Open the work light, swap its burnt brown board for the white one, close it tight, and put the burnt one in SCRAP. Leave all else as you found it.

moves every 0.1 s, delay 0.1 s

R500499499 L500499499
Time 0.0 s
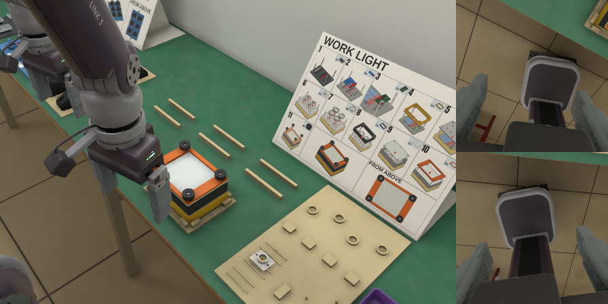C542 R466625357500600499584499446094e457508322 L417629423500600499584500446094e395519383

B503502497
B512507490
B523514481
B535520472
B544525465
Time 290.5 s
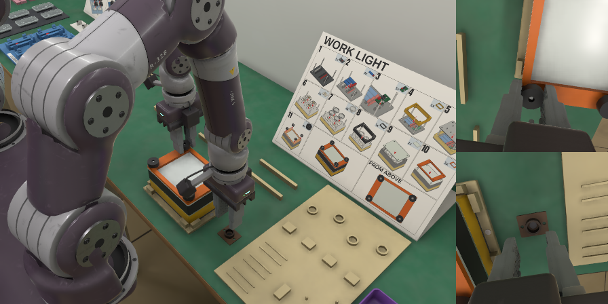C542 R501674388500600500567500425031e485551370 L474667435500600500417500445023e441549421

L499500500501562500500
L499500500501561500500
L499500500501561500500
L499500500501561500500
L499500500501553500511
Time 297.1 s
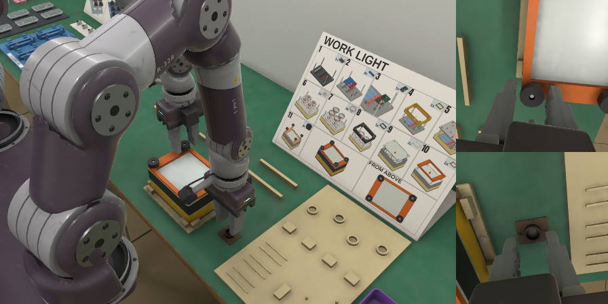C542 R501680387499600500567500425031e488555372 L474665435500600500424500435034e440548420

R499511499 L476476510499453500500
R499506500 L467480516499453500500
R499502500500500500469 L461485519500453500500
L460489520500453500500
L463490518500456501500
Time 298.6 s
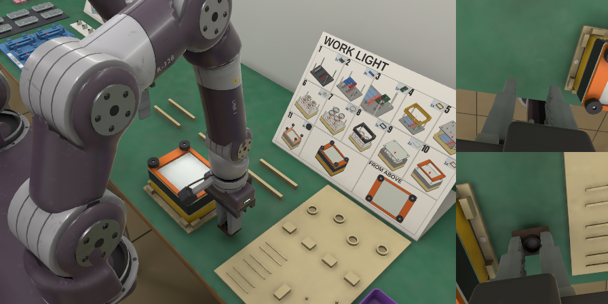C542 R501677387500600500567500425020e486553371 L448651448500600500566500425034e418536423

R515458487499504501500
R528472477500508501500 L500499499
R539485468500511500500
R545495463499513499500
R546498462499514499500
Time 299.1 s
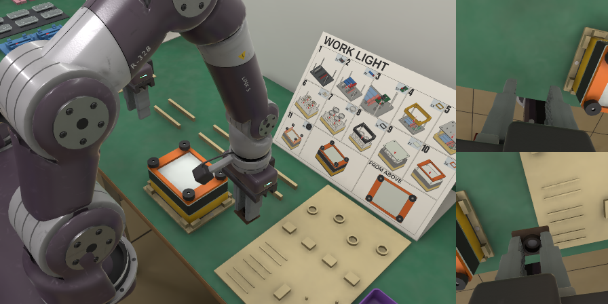C542 R512659379499600501558502419020e486541357 L448651448500600500567500426034e418536423

R546500462499514499500
R546500462499514499500
R546499461499514499500
R546499461499513499500
R546500462499513499500
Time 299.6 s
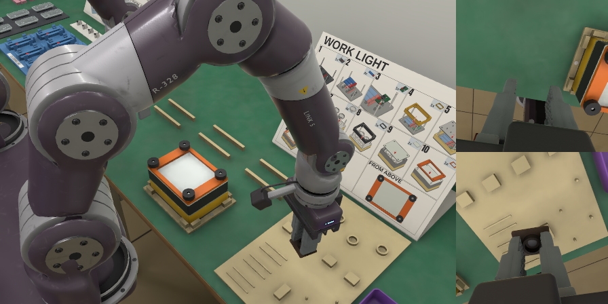C542 R536659359499600501536502407020e499544346 L448651448500600500567500426034e418536423

R546500462499514499500
R546499462499514499500
R546500462499513499500
R544503463499513499500
R540507467499512498500
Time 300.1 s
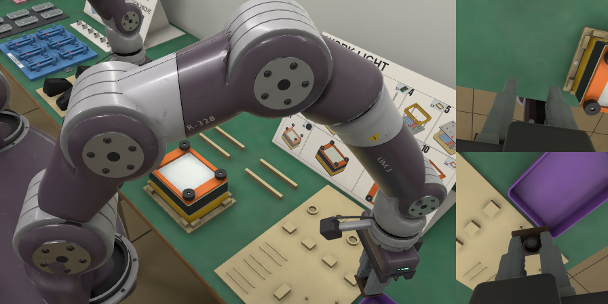C542 R562659338498600501511501401020e514555333 L448651447500600500567500426034e418536423

R527512477499508498500
R514515487499504499500
R505511495
R501503499500501499500
R499499500
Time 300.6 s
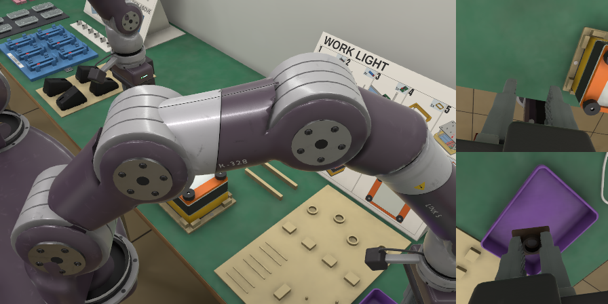C542 R572665329499600500501500400020e519562330 L448651447500600500567500426034e418536423

hold
hold
hold
R495509499
R490521497
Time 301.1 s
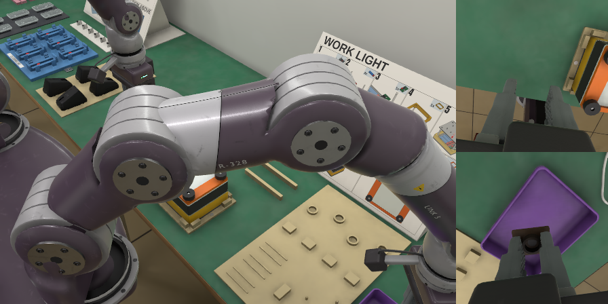C542 R572665329500600500500500400020e519562330 L448651447500600500567500426034e418536423

R490532497500501500500
R493537498
R496533499
R497524499
R498512500
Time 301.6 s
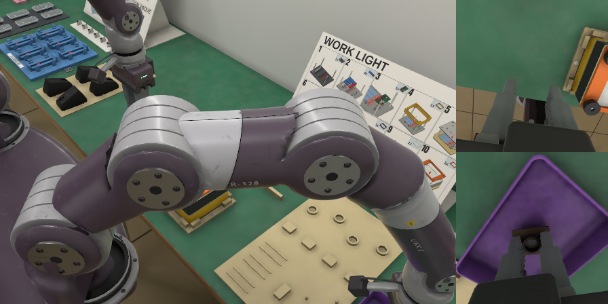C542 R569682328499600500499500400020e523571329 L448651447500600500567500426034e418536423

R498503500500500499512
R499501500
hold
hold
hold
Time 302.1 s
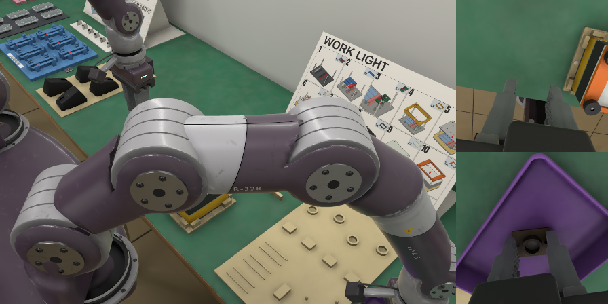C542 R569685328500600500499500400032e524574329 L448651447500600500567500426034e418536423

hold
hold
hold
R498498501
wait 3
R499488500
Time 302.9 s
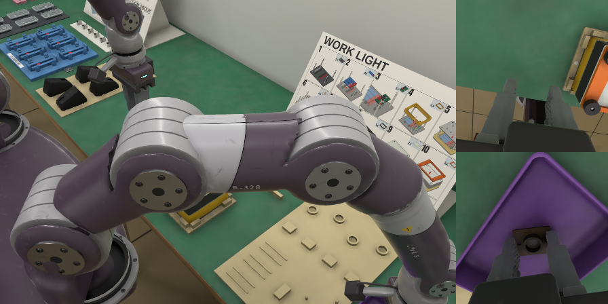C542 R569685328500600500499500400032e524574329 L448651447500600500567500426034e418536423

R499476500
R497465500
R494459500
R487456500
R480458500
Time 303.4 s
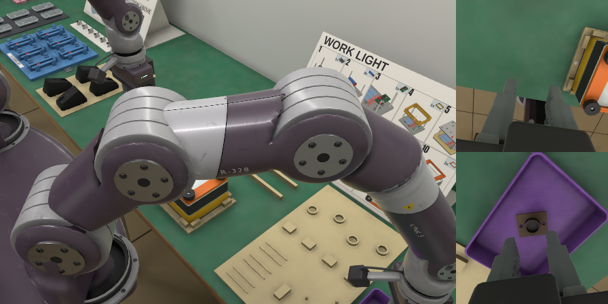C542 R568672328500600500499500400032e519564329 L448651447500600500567500426034e418536423

R479467500
R483477500
R489488500
hold
hold
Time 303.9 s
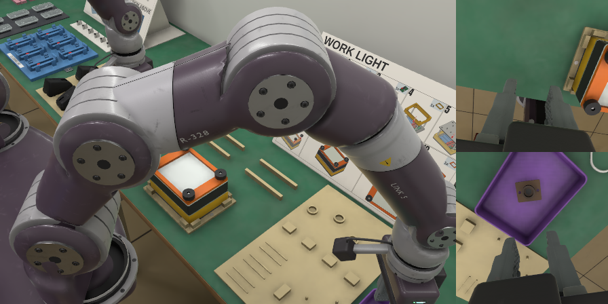C542 R560657328500600500499500400032e510551329 L448651447500600500567500426034e418536423

hold
hold
hold
hold
hold
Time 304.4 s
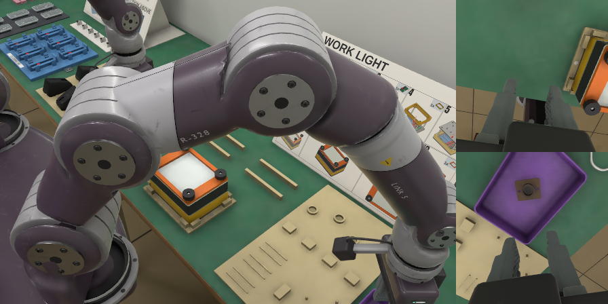C542 R560657328500600500499500400032e510551329 L448651447500600500567500426034e418536423

hold
hold
hold
hold
hold
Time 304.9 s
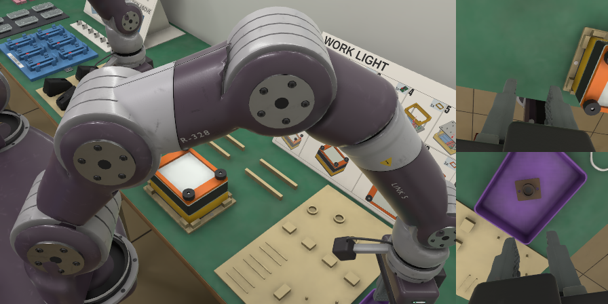C542 R560657328500600500499500400032e510551329 L448651447500600500567500426034e418536423

done
